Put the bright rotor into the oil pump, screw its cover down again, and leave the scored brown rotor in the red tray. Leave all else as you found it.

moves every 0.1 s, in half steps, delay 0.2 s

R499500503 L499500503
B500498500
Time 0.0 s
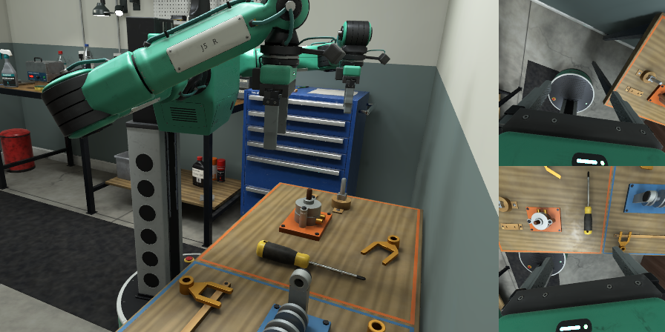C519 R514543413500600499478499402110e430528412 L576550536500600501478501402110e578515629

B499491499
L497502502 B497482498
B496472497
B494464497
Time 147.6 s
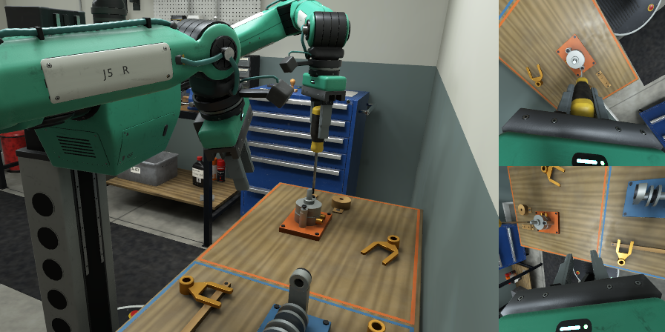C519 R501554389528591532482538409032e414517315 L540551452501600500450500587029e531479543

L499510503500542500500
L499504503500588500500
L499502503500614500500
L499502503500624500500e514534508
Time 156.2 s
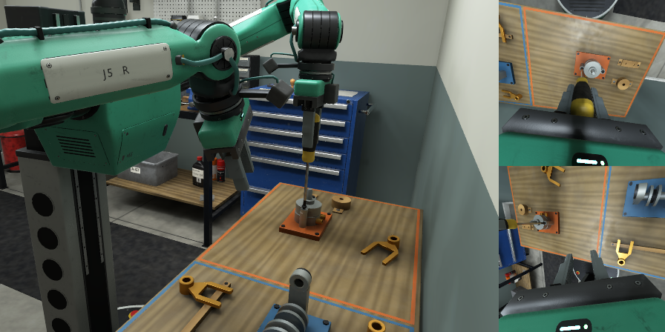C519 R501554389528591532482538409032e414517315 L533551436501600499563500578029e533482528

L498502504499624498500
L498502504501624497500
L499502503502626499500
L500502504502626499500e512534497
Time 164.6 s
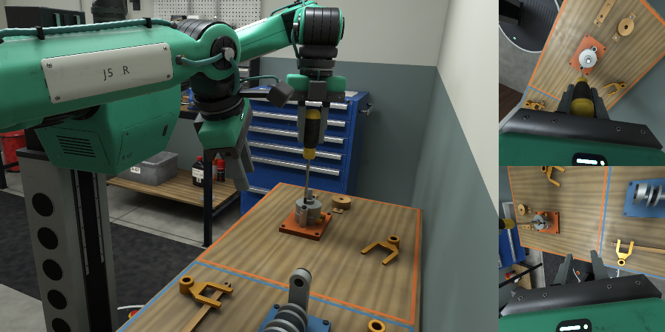C519 R501554389527591532482538409032e414517315 L533550436501600498598500519029e535486529

L499498503500376500500e482462490
L498498504500376500500
L497498502498376501500
L498498504500376500500
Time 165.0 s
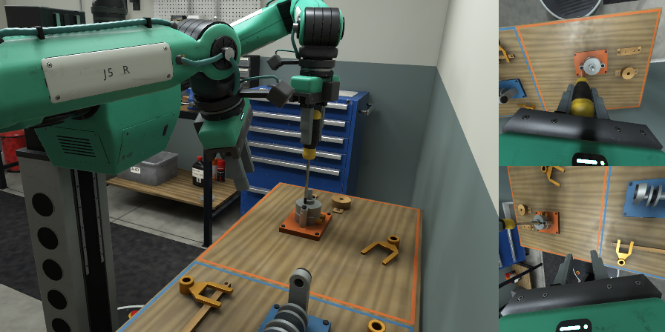C519 R501554389528591532482538409032e414517315 L533550436501600500547500589029e531478528

L499500503500376500500e473460484
L499500503500374500500
L498500504500384500500
L498506504500426500500
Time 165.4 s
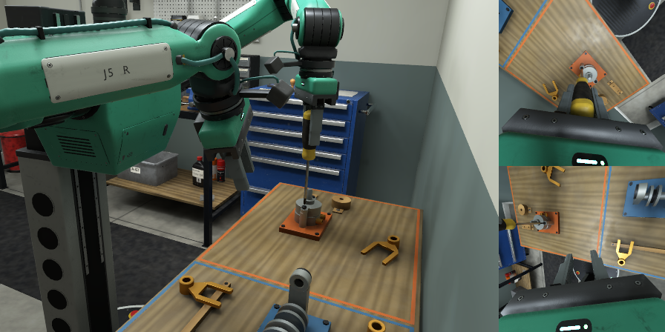C519 R501554389527591532482538409032e414517315 L533550436502600500460500591029e525470525

L498512504500478500500
L499508503500540500500
L499502503500588500500
L499502503500616500500
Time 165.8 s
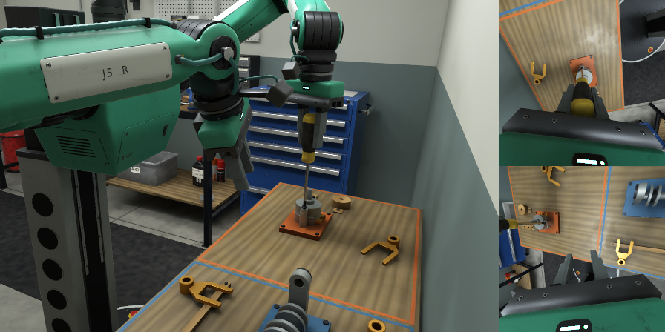C519 R501554389528591532482538409032e414517315 L533552436502600501441500581029e524468524

L499502503500624500500e528544511
L499502503500626500500
L499502503500626500500
L499502503500626500500e523542509
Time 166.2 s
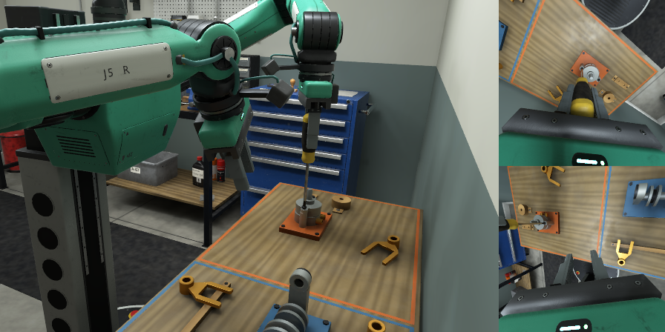C519 R501554389528591532482538409032e414517315 L533552436502600500522500598029e530476527

L498502504500626500500
L498502504499628498500
L499502506499628498500
L500502504500628500500e515538502
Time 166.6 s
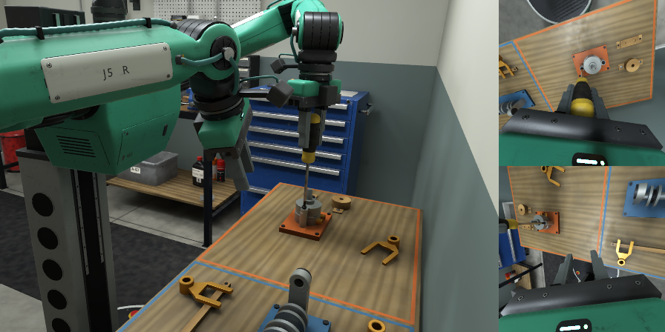C519 R501554389528591532482538409032e414517315 L533552435501600499590500544029e534484529

L500502504500626500500
L499502503501626497500
L499502503501626497500
L500502504501626497500e510528496
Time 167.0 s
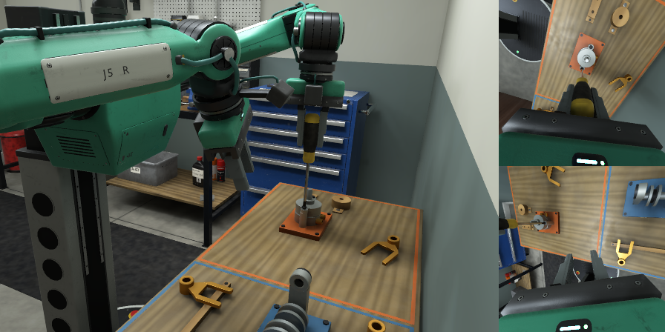C519 R501554389528591532482538409032e414517315 L533552436499600498590500456029e537492529

L500502504499626498500
L500502504499626498500
L500502504501626497500
L502502503501626497500
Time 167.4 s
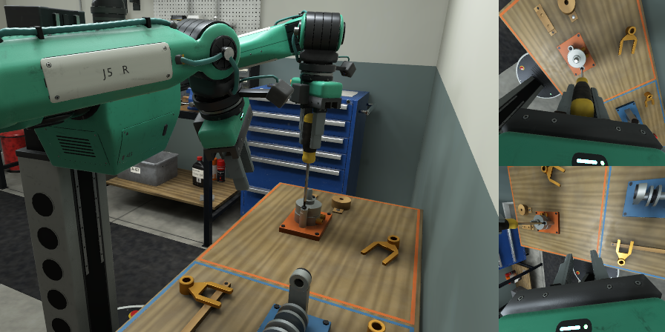C519 R501554389528591532482538409032e414517315 L533552436499600499523500403029e539497529

L500502504499626498500e506524494
L500502504499626498500
L499500503499620498500
L499492503501576497500
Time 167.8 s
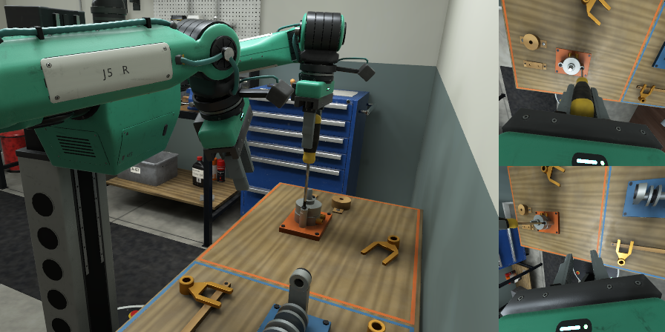C519 R501554389528591532482538409032e414517315 L533552436499600500438500422029e540502528

L499484503500524500500
L499484503500456500500e496482500
L498492504500406500500e495478503
L498496501500380500500e495478503
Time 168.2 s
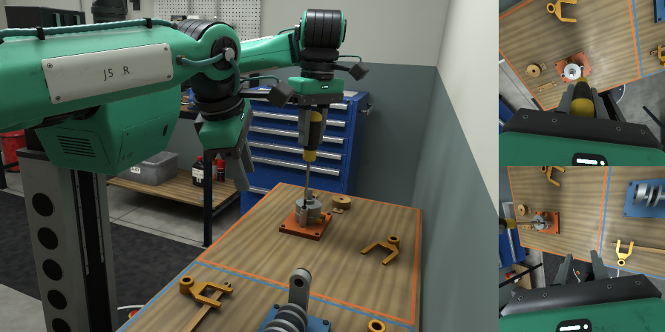C519 R501554389527591532482538409032e414517315 L533550436499600501423500436029e540502528

L498498501498376501500
L499498503498376501500
L499498503500374500500
L498496501500376500500e491472501
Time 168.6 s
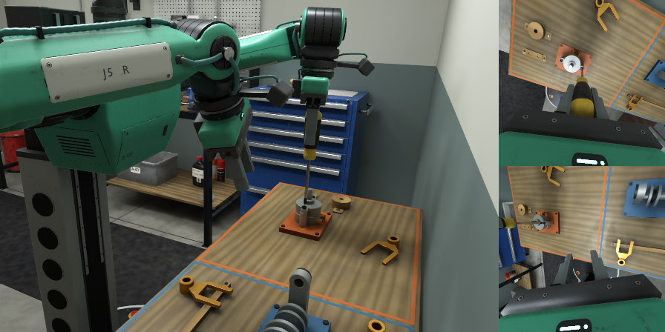C519 R501554389528591532482538409032e414517315 L533550436499600500500500400029e539498529

L497498502500376500500
L498496504498376501500
L499498503498376501500e490470499
L499498503498376501500
